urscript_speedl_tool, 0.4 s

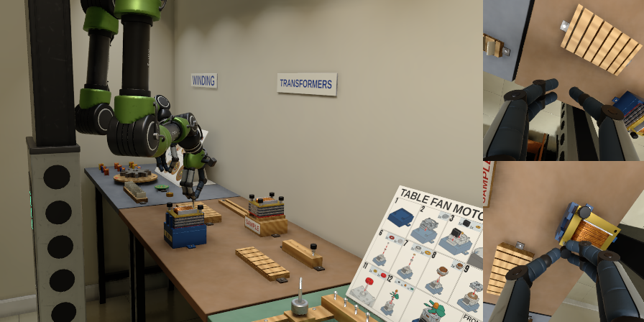R -148 375 1495, -3 100 -5, -53 -6 -84, 7, tips 0 -12 144, 12 12 146, -12 12 146. L -276 339 1752, -4 100 -3, 73 1 -69, 17, tips 0 17 146, 12 -16 147, -12 -16 147. Base. Camera 1340, 0 17 98, 100 -2 0

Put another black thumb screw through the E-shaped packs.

speedl(in_tool([0.002, -0.001, 0.027, 0.00, 0.00, 0.00]), a=5) # right
rq_move(255) # right
set_thumb([0.000, 0.000, 0.000]) # right
set_index([0.000, 0.000, 0.000]) # right
set_middle([0.000, 0.000, 0.000]) # right
speedl(in_tool([0.000, 0.000, 0.000, 0.00, 0.00, 0.00]), a=5) # left
rq_move(220) # left
set_thumb([0.000, 0.000, 0.000]) # left
set_index([0.000, 0.000, 0.000]) # left
set_middle([0.000, 0.000, 0.000]) # left
set_base([0.000, 0.000, 0.000])
